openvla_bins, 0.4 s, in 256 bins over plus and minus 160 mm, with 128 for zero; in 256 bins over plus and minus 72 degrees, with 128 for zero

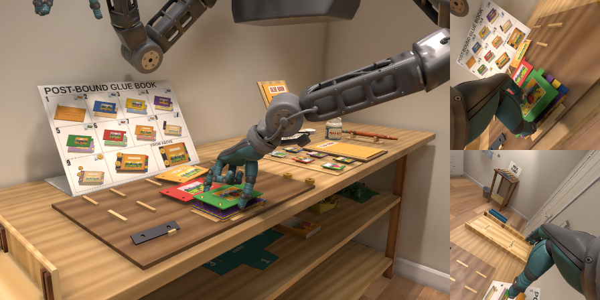R -330 -300 781, 0 97 24, -69 17 -71, 96, tips 15 -12 123, 21 106 124, 4 106 125, -13 107 122. L 11 104 788, -25 97 1, 64 18 -74, 54, tips 15 -10 124, 21 -42 64, 4 -116 124, -10 -41 66. Base. Camera 333, 0 -97 -24

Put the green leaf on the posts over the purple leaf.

128 128 128 128 128 128 255 128 128 128 128 128 128 128 128 128 128 128 128 129 136 130 128 128 127 104 128 128 128 128 128 128 128 128 128 128 128 128 128 128 128
